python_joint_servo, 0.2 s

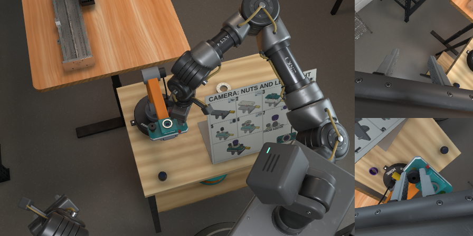R joints 116 27 -111 118 -72 17 161, 463 -188 257, 0 0 -100, -32 95 0, 24. L joints 131 49 -118 130 -64 -15 -18, 547 292 357, 64 -7 -77, -10 -99 0, 60. Torso joints 731. Base. Camera 125 286 1308, 29 -39 -87, -79 -61 0
right.servo_j([2.028, 0.473, -1.933, 2.064, -1.254, 0.290, 2.813])
right.gripper.move(0.024)
left.servo_j([2.286, 0.847, -2.052, 2.262, -1.125, -0.264, -0.311])
left.gripper.move(0.060)
torso.move(0.731)
base.move(0.000, 0.000, 0.000)

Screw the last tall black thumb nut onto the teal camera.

right.servo_j([2.026, 0.471, -1.935, 2.063, -1.252, 0.288, 2.789])
right.gripper.move(0.000)
left.servo_j([2.285, 0.848, -2.052, 2.260, -1.124, -0.263, -0.313])
